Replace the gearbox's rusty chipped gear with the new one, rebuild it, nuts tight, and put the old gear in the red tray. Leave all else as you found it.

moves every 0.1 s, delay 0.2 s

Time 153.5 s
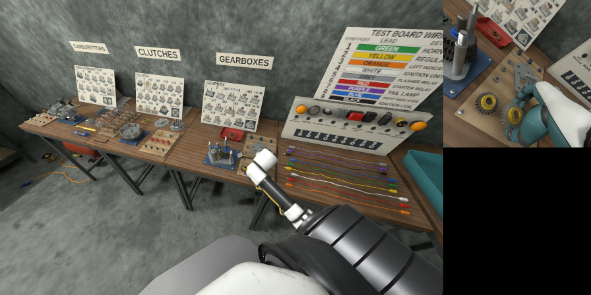C546 R547658363500600500528500596045t515515624i524575626m506575625r491540559l479540553e577623270 E471546

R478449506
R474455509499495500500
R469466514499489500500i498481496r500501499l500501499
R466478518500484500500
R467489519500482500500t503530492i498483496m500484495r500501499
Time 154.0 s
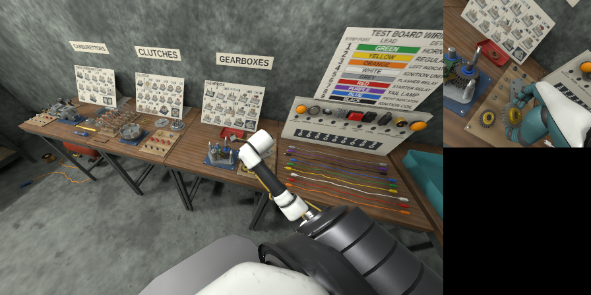C546 R537635367500600499524500597044t515515624i524575626m505574625r490541557l479541552e564625283 E471546

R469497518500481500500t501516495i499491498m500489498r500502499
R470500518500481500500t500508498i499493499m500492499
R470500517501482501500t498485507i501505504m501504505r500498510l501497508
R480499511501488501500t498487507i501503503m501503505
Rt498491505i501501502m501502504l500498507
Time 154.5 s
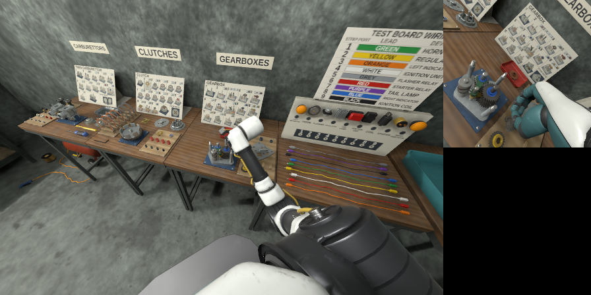C546 R521632377501600499491501600000t517545618i522555623m506556621r490543556l478541551e549624291 E471546

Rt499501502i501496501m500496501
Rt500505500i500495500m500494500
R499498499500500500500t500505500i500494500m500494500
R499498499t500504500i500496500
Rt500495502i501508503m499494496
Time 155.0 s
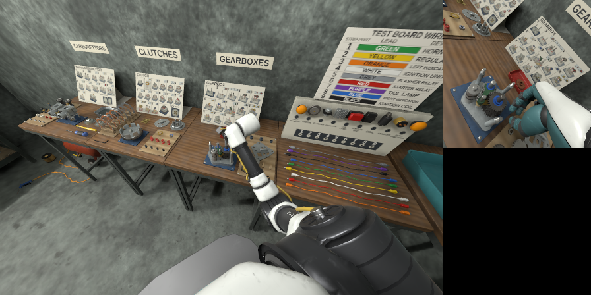C546 R517632379500600500484500599002t515538624i524553626m507555626r490540566l478539559e547624292 E471546

Rt500476503i502528503m498486481
Rt500462501i497539501m499486462
Rt501459498i492543496m500493459
Rt500470496i491528495m501503469
Rt500482496i494516495
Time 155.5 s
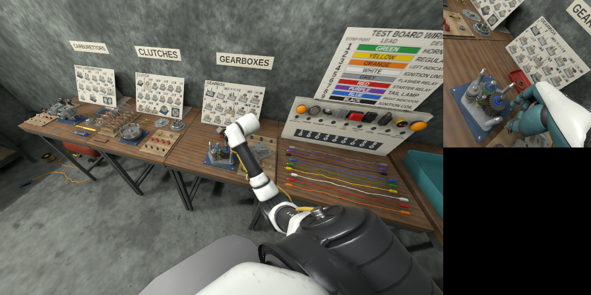C546 R517632379500600499484501599034t515512627i524583629m505538597r490540566l478539559e548624292 E471546

Ri497505498
Rt500497499
hold
hold
hold
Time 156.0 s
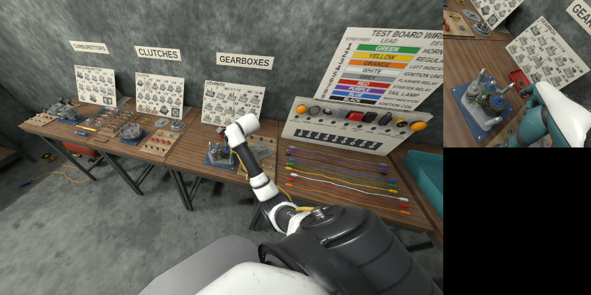C546 R517632379500600499484501599072t515488623i515606624m506543575r490540566l478539559e548624292 E471546

R507499498500499502500t500506501i500497501
R516499498500498504500t500517502i500488502
R526499498499498507500t500516501i500484502
R532499497498497509500t500512500i500486500
R534502496498497511500t500501500i500498500m500500499
R533504496498497512500t500503500i499500500
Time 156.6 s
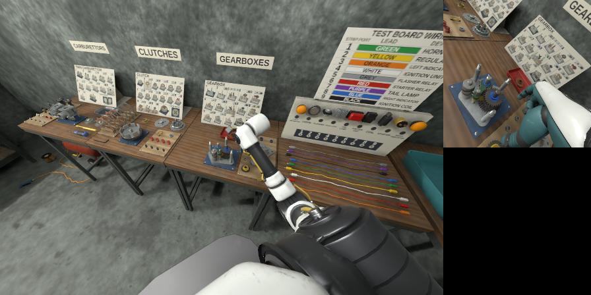C546 R527632379492600498480500598047t515505625i515590626m506543575r490540566l478539559e570618291 E471546

R529510497497496513500t500508500i500494500
R526515498497496514500t501519499i501481500m501500497r500500498l501501498
R522522500496497514500t501527496i502473497r500500497
R519526501496497514500t500495500i500503500m500500501r500500501l500500501
R516529502497498514500r500500502
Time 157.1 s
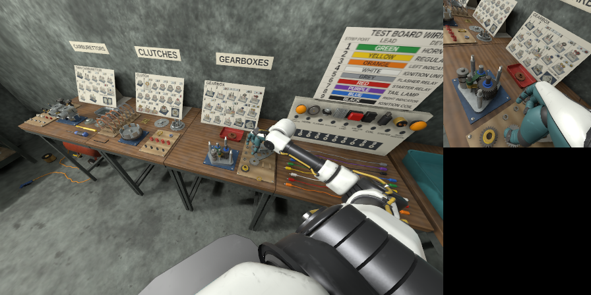C546 R541641378468594490473501596016t516526623i516569625m507543572r490540564l479540558e602590288 E471546

R516530502497498513500r500500502
R514527500497498512500
R511523500497497511500
R508516500498498508500
R504511499498499505500
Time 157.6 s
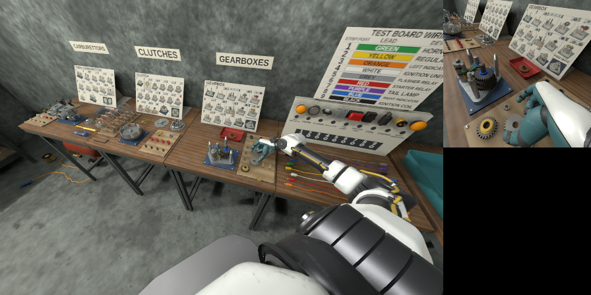C546 R548654378450585484470500595042t515508625i515586626m506543574r490540566l478539560e600593287 E471546

R502506499499499503500
hold
hold
hold
R499504499t500502500
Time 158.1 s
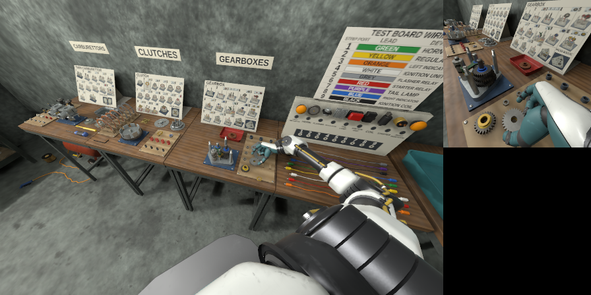C546 R549657378445582482468500595042t515508625i515586626m506543574r490540566l478539560e598595288 E471546

R499509500t500508500i500494500m500500499r500500499l501500499
R498511500t500501500i500499500m500501500r500500499l501500500
R497511500500501499500t500508500i500493500m500500499l501500499
R498511500t500497500i500502500m500500501r500500501l500500501
R498510500l500500501
Rl500500501
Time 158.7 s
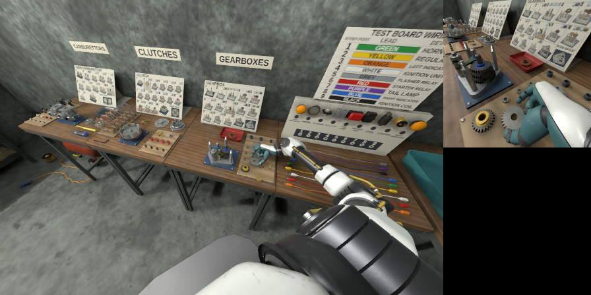C546 R549664378446582482469500595033t515514625i515581626m506543574r490540566l479539559e594601288 E471546

R499501499
Rl500500499
hold
R499498499m500500499
hold
Rt500504500i500496500
hold
Rt500504500
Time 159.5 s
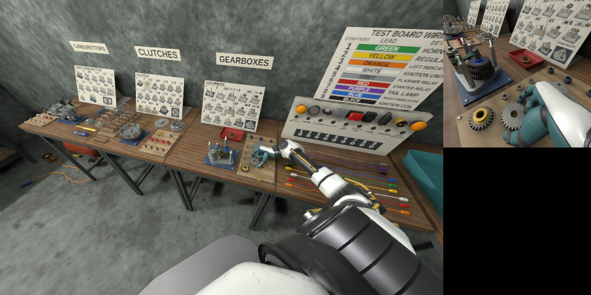C546 R549665378446582482469500595037t515511625i515582626m506543574r490540567l479539559e593602288 E471546

Rt500504500i500495500
Ri500495500
Rt500499500i500495500
Rt500502499r500500499
Rt501510499i501490499m500500498r500500497l500501498
Rt501518498i502485497m500500497l501500497
Rt501518498i502484497m500500497r500500497l501501497
R499497499t501520497i502482496m500500497r500500497l501501498
R499491498m500500497r500500497l501500498
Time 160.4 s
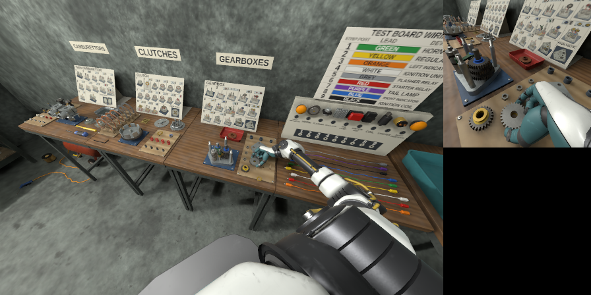C546 R549665378446582482469500595030t515514624i516576626m506543572r490540564l479539557e593602288 E471546

R499483498i501482496m500500497r500500497l500500498
R500479497m501500497r500500497l500500498
R500480495
R500487496t502519497m500500497r500501497l500501498
R499494498
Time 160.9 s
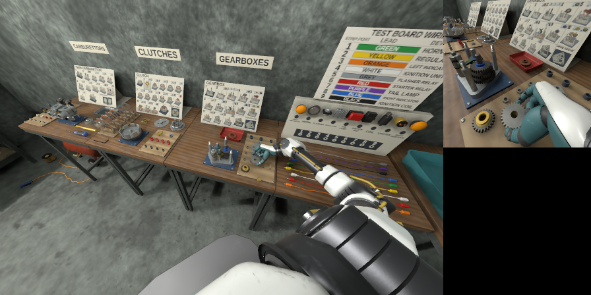C546 R549659377446582482469500595030t515515624i515576625m507543567r490540559l479540554e598596287 E471546

hold
Rm500501498r500501499l500501498
R499498499
R499498498500499498500
R499497498502499495500m500501499r499501499
R498497498503500490500
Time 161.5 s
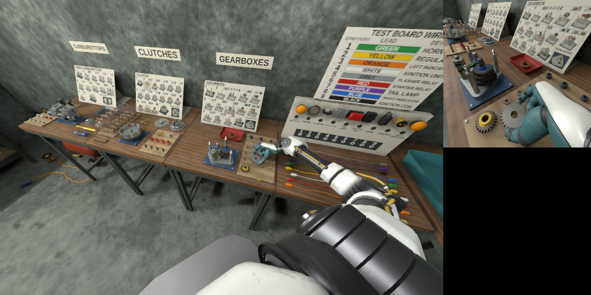C546 R549658377446582482469500595031t515515624i515576625m506544563r490542557l478542551e599595287 E471546

R498496497504500486500
R498496496506500484500
R498496496506500483500
R497496496506500482500
R497496497506500482500
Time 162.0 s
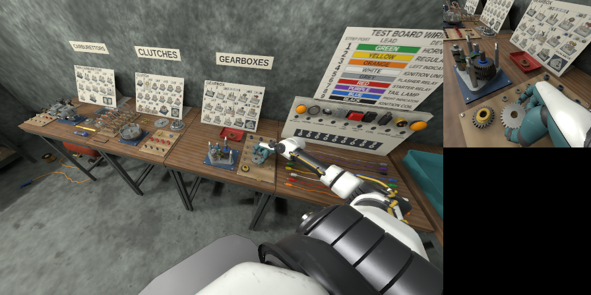C546 R550657376465593488468500595031t515515624i515576625m506545563r490542556l478542551e600596284 E471546

R498497497507500482500
R498497497507500482500
R498497497506500481500
R498497497506500481500
R497498497506499481500
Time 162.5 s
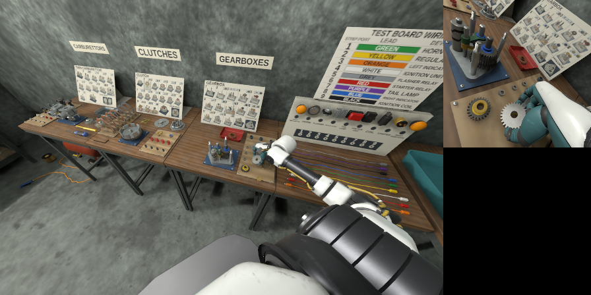C546 R550657375497600499469500595031t515514624i515576625m506545563r490542556l478542551e594607280 E471546

R498499496506499481500
R498498497506500482500
R498499497506500482500
R498500497507500481500
R498501497506500481500
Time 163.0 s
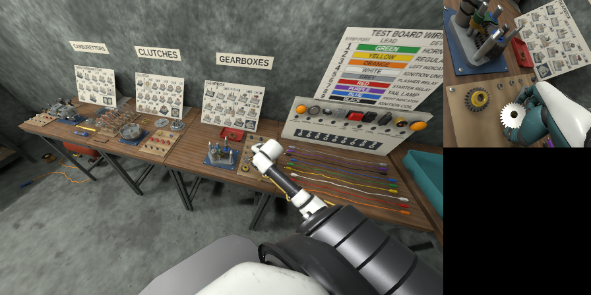C546 R551657374532594510468500595031t516514624i515576625m506545563r490542556l478542551e578621275 E471546

R498501497506500481500
R498502497506500481500
R498503497506500481500
R498503498507500482500
R499503497507500482500t499520497r500501499
